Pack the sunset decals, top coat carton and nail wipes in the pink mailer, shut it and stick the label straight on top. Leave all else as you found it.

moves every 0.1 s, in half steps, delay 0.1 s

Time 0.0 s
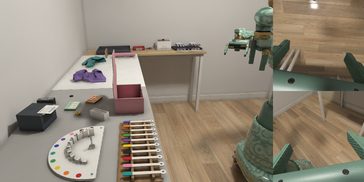C522 R660574589454549426415498552110e755550648 L641568490500600500490500400110e664504422

hold
B501499501
B502498503
B505496507
B508494510
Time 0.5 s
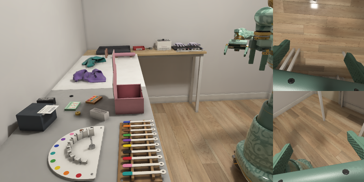C522 R659574589454549426415498552110e755550648 L641568490500600500491500400110e664504422

B511492514
B513490517
B515487521
B517485524
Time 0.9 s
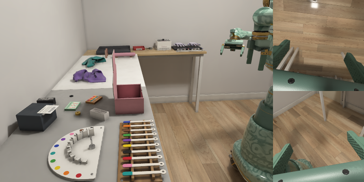C522 R653574590457549424412498548110e747550653 L639568490500600500495500400110e664504423

B520484527
B523483529
B525481532
B527479535
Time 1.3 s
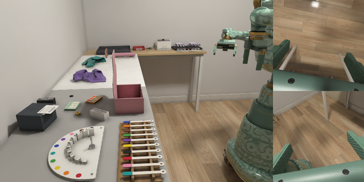C522 R641574591464549421409498541110e731550661 L635568491500600500503500400110e666504426

B529478538
B530477540
B532475542
B534474544
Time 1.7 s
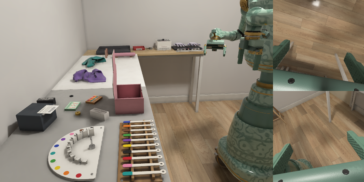C522 R623574591474549417404498529110e700550672 L629568491500600500515500401110e669504431

B535473546
B536473547
B537472549
B538471550
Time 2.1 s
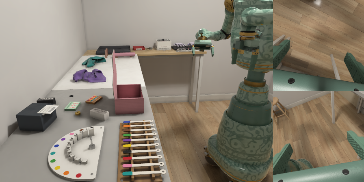C522 R605574589484549415402498518110e677550678 L624568490500600500527500404110e670504435

B539471551
B539471551
B539470551
B539470551
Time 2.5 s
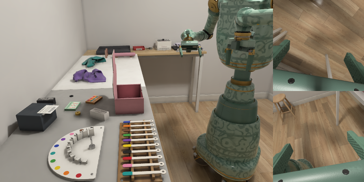C522 R585574584497549413400498503110e643550682 L618568488500600500541500409110e671504440

B540470551
B539471551
B538471550
B538472549
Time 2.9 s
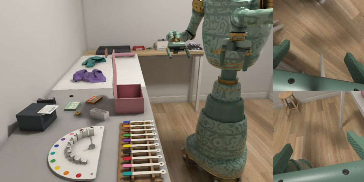C522 R565574575509549414401499488110e608550681 L611568486500600500554500416110e671504446

B537472548
B536473547
B534473545
B533475543
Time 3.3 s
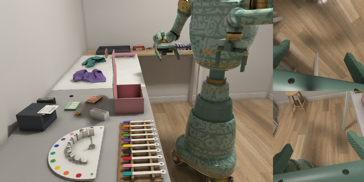C522 R547574565521549416403498475110e575550675 L606568483500600500565500424110e671504451

B532476541
B530477539
B528478537
B526480535
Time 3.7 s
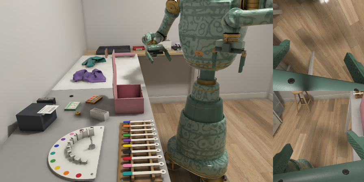C522 R532574553532549419407499462110e542550665 L601568479500600500574500433110e670504457

B524481532
B521483528
B519485525
B517487523
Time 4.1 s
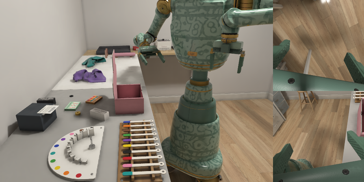C522 R525574545538549422411499455110e527550658 L599568477500600500579500439110e669504460

B515488520
B512490516
B509492512
B507495509
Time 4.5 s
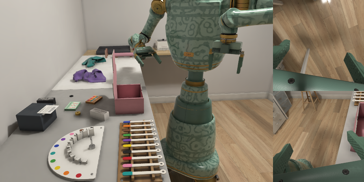C522 R519574539542549424413499451110e515550652 L597568475500600500582500443110e668504462

B504497505
hold
hold
hold
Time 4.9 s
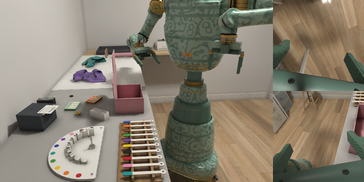C522 R518574537543549425414498450110e512550649 L597568474500600500583500444110e668504462

L500500503
L495502506504500502500
L488504517509502505500
L479504532516504511500
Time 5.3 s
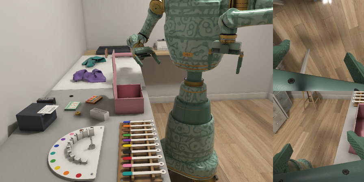C522 R518574537543549425414498450110e512550649 L596568475499600502583502444110e667504462

L470504543522504516500
L462504555529504521500
L452498565535502526500
L444490574543498530500e502524506
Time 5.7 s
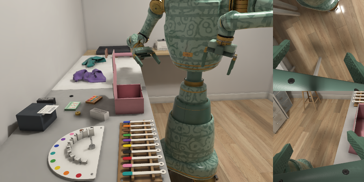C522 R518574537543549425414498450110e512550649 L588569487485596522579525445110e667509463

L435478579548494536500e503526508
L425464579555488541500e506532511
L418450571557480544500e505538514
L413434555561472546500e508540517
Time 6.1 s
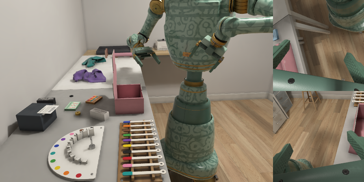C522 R518574537543549425414498450110e512550649 L573563502458575551571563467110e667515465

L410420534564462546500e510544520
L410412504567450544500e511544524
L415412470566440540500e514546527
L426422434567432534500e516546531
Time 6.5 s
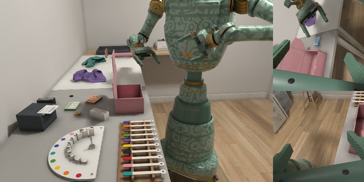C522 R518574537543549425414498450110e512550649 L555546504423531555549584522110e669524469

L443436400568426528500e517544532
L461452375567422521500e521538534
L483468361564420514500
L506486358563422506500
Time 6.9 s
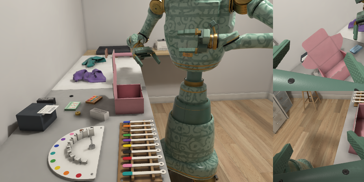C522 R518574537543549425414498450110e512550649 L547536483402502520516570570110e672530474

L527510362563424499500e522524531
L543534373561428493500e522522531
L558558389557432486500e521520530
L568572409555438480500e521516530
